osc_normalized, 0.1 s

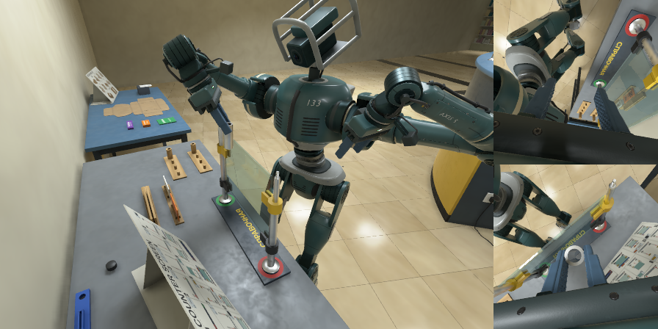R 438 -21 461, -32 36 -88, 76 65 -1, 23. L 237 243 404, -16 -40 -90, 94 -35 -1, 56. Base. Camera 862 435 721, -63 -57 -52, -67 74 0

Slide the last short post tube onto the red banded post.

[-0.018, 0.135, 0.044, -0.004, 0.005, -0.103, 0.98, 0.000, 0.000, 0.000, 0.000, 0.000, 0.000, -0.02, 0.000, 0.000, 0.000]
